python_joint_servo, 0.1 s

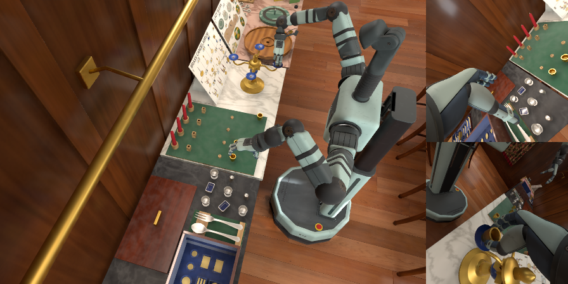R joints 144 36 -13 85 -28 -72 -105, 448 -360 220, 0 0 -100, -18 98 0, 23, tips 12 21 104, 20 57 105, 4 57 105, -8 36 47. L joints 170 70 47 115 84 -11 -50, 424 368 355, 0 0 -100, -100 -1 0, 81, tips 13 10 103, 18 -89 104, 3 -89 105, -11 -90 102. Torso joints 717. Base. Camera 298 975 1344, 22 -51 -83, -93 -36 -2
right.servo_j([2.516, 0.633, -0.233, 1.476, -0.484, -1.259, -1.839])
right.gripper.move(0.023)
right.move_thumb(0.012, 0.021, 0.104)
right.move_index(0.020, 0.057, 0.105)
right.move_middle(0.004, 0.057, 0.105)
right.move_ring(-0.008, 0.036, 0.047)
left.servo_j([2.974, 1.229, 0.827, 2.001, 1.458, -0.197, -0.875])
left.gripper.move(0.081)
left.move_thumb(0.013, 0.010, 0.103)
left.move_index(0.018, -0.089, 0.104)
left.move_middle(0.003, -0.089, 0.105)
left.move_ring(-0.011, -0.090, 0.102)
torso.move(0.717)
base.move(0.000, 0.000, 0.000)

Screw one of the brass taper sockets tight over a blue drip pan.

right.servo_j([2.715, 0.690, -0.300, 1.695, -0.290, -0.930, -1.621])
right.gripper.move(0.008)
right.move_thumb(0.017, 0.048, 0.094)
right.move_index(0.018, 0.042, 0.100)
right.move_middle(0.004, 0.043, 0.099)
right.move_ring(-0.008, 0.035, 0.047)
left.servo_j([2.972, 1.230, 0.826, 2.001, 1.457, -0.195, -0.876])
